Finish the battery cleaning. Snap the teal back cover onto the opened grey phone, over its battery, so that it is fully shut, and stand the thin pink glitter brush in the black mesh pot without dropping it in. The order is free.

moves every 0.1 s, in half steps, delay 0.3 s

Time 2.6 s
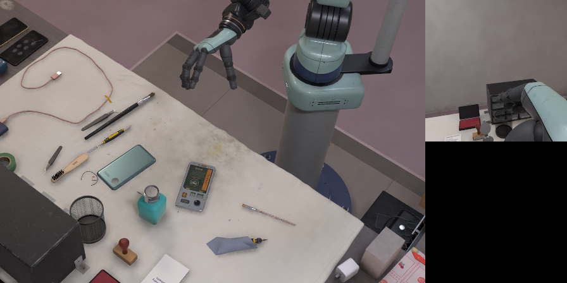C552 R516810534503566425413465466096t515488623i521606624m504606625r487607622l472604602e601741637

hold
Rm500498500
Ri498500500m500481499r500489501l500498501
Ri496500500m500456485r500458494l502476507
Ri495500500m502444462r502436467l506446496
Rm502457456r503448447l507438468
Ri498500500m502481468r502476454l504461454
Rm501495486r501496475l502487462
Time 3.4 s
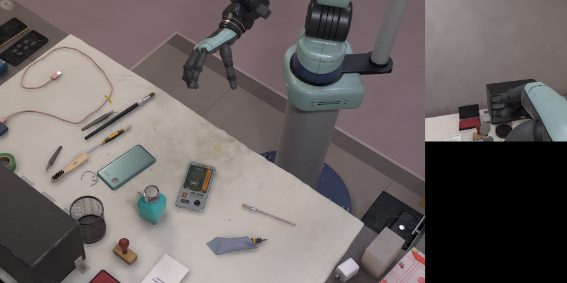C552 R516810534503566425413465466087t515488623i518605624m504574618r487579621l473591608e601741637

Rm500499494r500500493l500501483
Rt500501500i499499500m500500495r500500497l501500495
R494510501501504498500t500505501i499496501l501500498
R484522501503512495500t500505501r500500499
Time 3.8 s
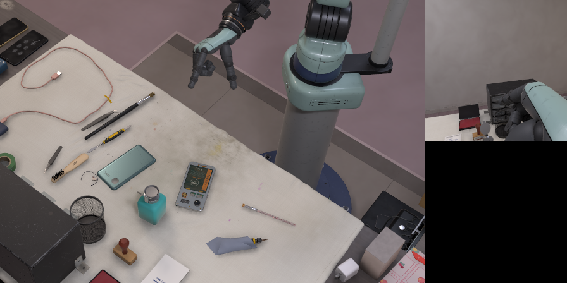C552 R516810534503566425413465466071t515488623i516605624m506543579r490540569l478539563e601741637

R471540499506522492500t500506502i500494502r500500499l500500499
R461552499507532490500t500503501i500497501
R455564497507538487500t500502500
R451570500508542486500
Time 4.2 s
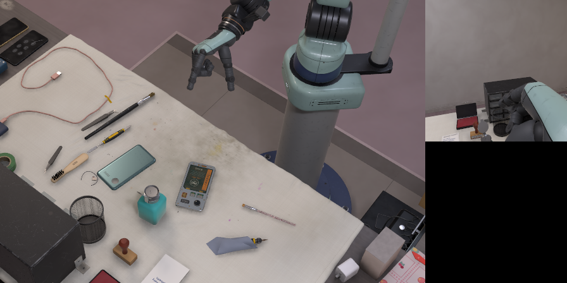C552 R515812534501567425411467469065t515492624i515602625m506544574r490540567l479539560e601741636

R448576500509542484500
R447576502510542485500
R446578500510544485500
R446576500510544485500
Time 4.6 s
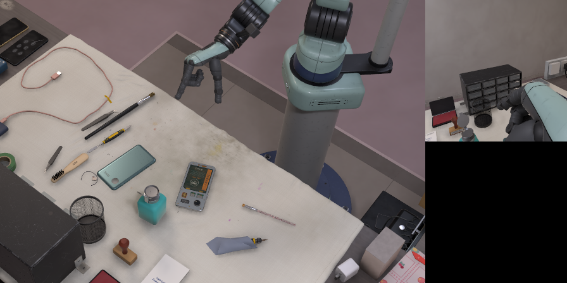C552 R506824534489570430404475490060t515495624i515597626m506544574r490540566l479539560e598739621

R444578499509544484500e509530347
R444574499509544484500e523546330
R444574499509546484500e534566315
R444572499510546485500
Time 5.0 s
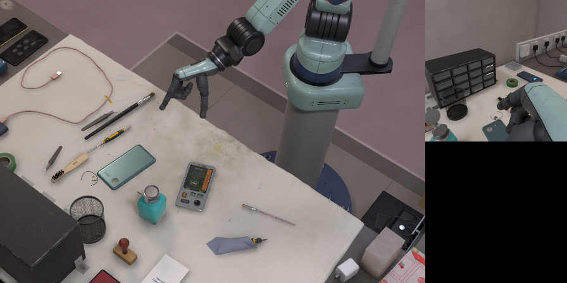C552 R497838535479576438402484513060t515495624i515597626m506544574r490540566l479539560e596742601

R445572498509544487500
R446572496509544487500
R445574498509544487500
R445574498510544485500
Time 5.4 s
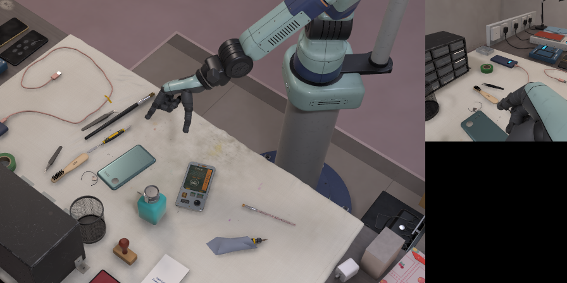C552 R487850535472581449408492537060t515495624i515597626m506544574r490540566l479539560e601754571

R445572498510542485500
R450568498509538487500
R457560499508534489500
R463550500507528490500
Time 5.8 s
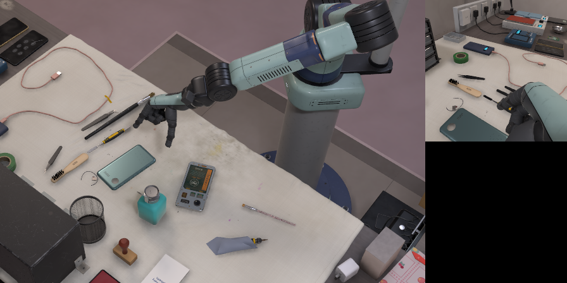C552 R479861535468585459417496556060t515495624i515597626m506544574r490540566l479539560e605773549

R476534500505520493500
hold
hold
R498500499
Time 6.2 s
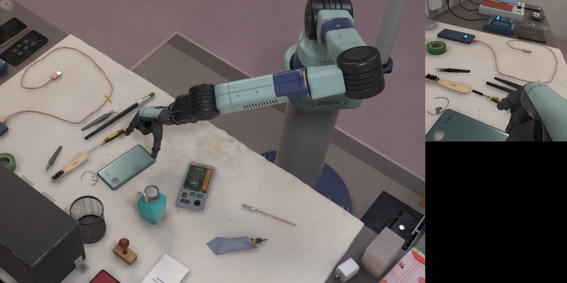C552 R471871535467589469429498571060t515495624i515597626m506544574r490540566l479539560e602796535

hold
hold
R487516493
R477534488
R466548483
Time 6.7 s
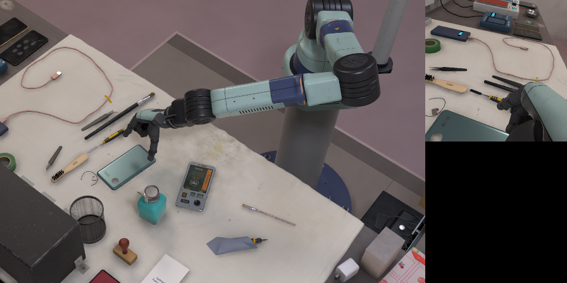C552 R470873535467590471432498573060t515495624i515597626m506544574r490540566l479539560e600800533

R466552483
R472546485
R479540488
R487534491
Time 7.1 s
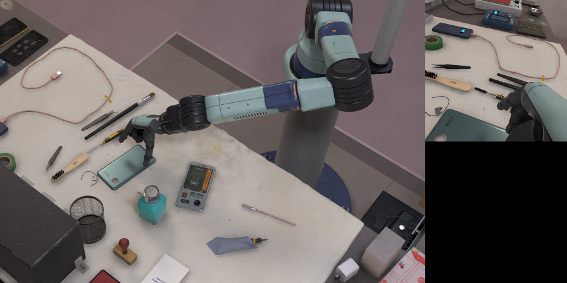C552 R466879532467590471432498573060t515495624i515597626m506544574r490540566l479539560e595805531

R492530494
R495528497
R497526498
hold
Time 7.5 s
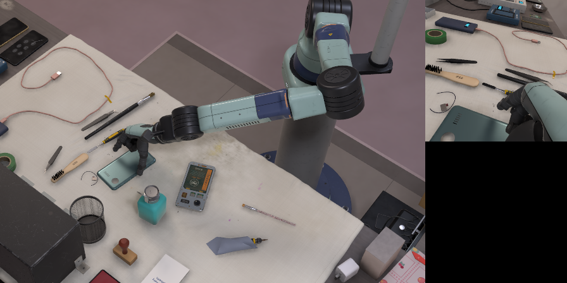C552 R463885531467590471432498573060t515495624i515597626m506544574r490540566l479539560e592810530

hold
R500502500
hold
hold
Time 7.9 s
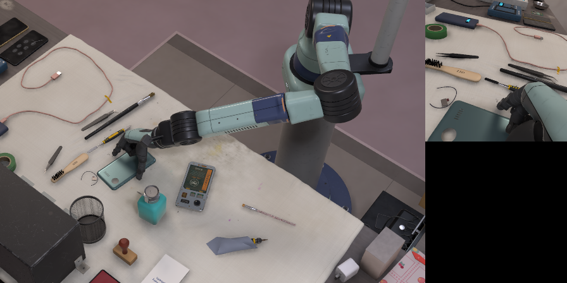C552 R463888530467590471432498573060t515495624i515597626m506544574r490540566l479539560e591812530

Rt499513500i500493499
hold
Rt499513500
Rt499507500i500492499
Rt499506501i500494501m500500499r500500499l500500499
Rm500500498r500501498l500500498
Rt499510500i500494500m500500497
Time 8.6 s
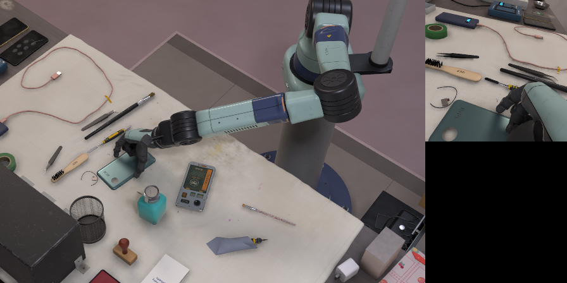C552 R463888530467590471431499573048t516504624i515591625m506544574r490540566l479539560e591811530

Rm500500497r500501498l501501498
Rr500500498
Rt499509499i500494500
Rt499510499i500493500m500500499l500500499
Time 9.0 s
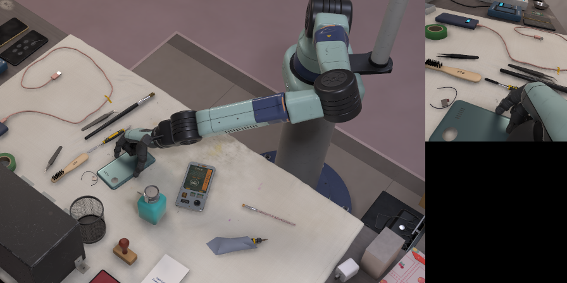C552 R463888530467590471431498573042t516507625i515586626m506544572r490541564l478539558e591811530

Rt499511499i500491500m500500498r500500498l500500499
Rt499511499i501490499l500500498
Rt499512499i501489499m500500498r500501498
Rt499513499i501488499
Rt499515499i501487500m500500499r500501499
R500504500t499516498i501485499m500500499r500500499l500501499
R500496500
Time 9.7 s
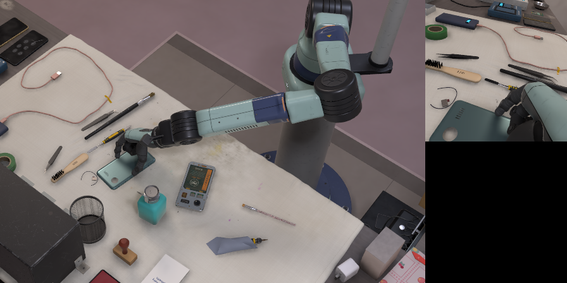C552 R463888530467590471431499573038t517511624i516584626m506544568r490542560l479540555e591811530

R500488500t499518498i501483499m500500498r500500498l500501499
R502478501500498500500t499519497i501482498l500500499
R506470499500496500500t500520497i501480498m500501498r500501498
R516462502500490500500t501522497i501479498l500500499
R530458502499484502500i501478497m500501499
R559464503499476502500t501524496i502477497m500500499l501501499
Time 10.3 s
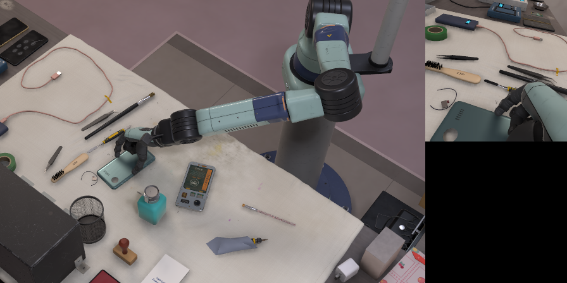C552 R463886531467590471431498573037t516512624i516585626m506544566r490542559l478541553e591809530

R586478503497470500500t501525496i502475497r499501499
R613492504497464500500
R629502506497462500500t501526495i501475496m500500499r500501499l500500499
R636506506499460502500
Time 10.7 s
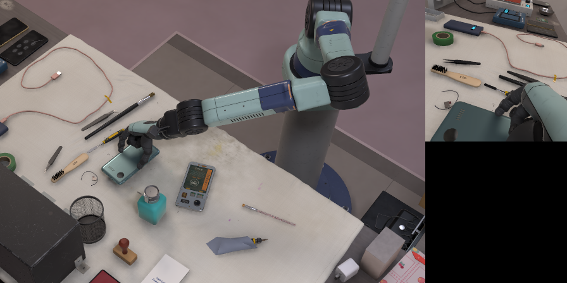C552 R467880531469589468426498567038t516512624i515585626m506545565r490542558l478541553e595800533

R637506507499460502500
R629506506499460502500
R618504503497464500500
R598502501497470500500
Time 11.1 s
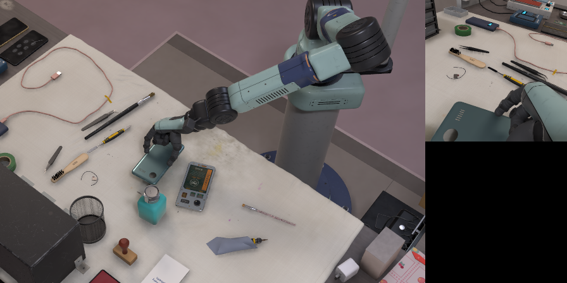C552 R490880531477589460412498548037t516512625i515584626m506545564r490543557l478542551e602773549

R578500501498476499500
R549500500
hold
R507502500
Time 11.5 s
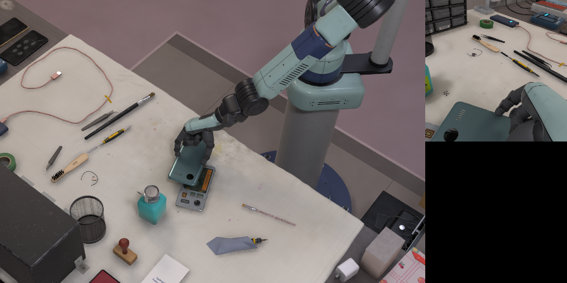C552 R508880532484588455405498531037t516512625i515585626m506545564r490543557l478542551e600761561

hold
hold
Rt501525496m500500499r499500499
R497500488
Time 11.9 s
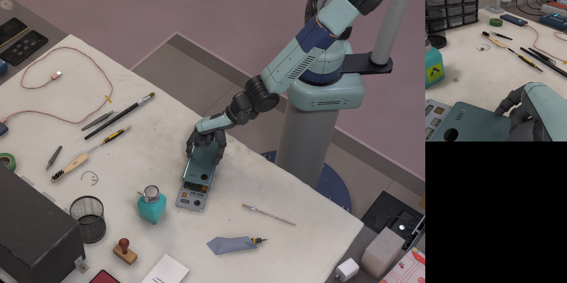C552 R514880532487588454403498525037t516512625i515585626m506545564r490543557l478542551e600758565

R492502467
R485506445497500500500t501524496i502476497
R481508430
R481510430t501523496i502478497
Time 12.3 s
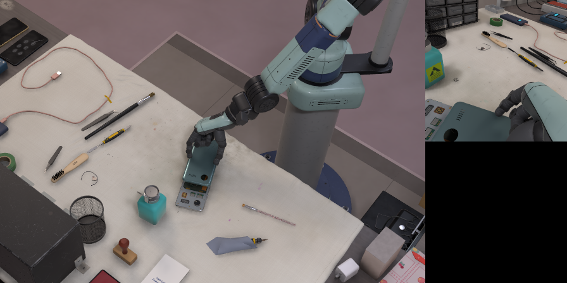C552 R514880530487588454403499525038t516512625i515584626m506545563r489543556l478542551e600759564

R484514440498500499500
R489518457t501524496i502477497
R493520475
R497518488
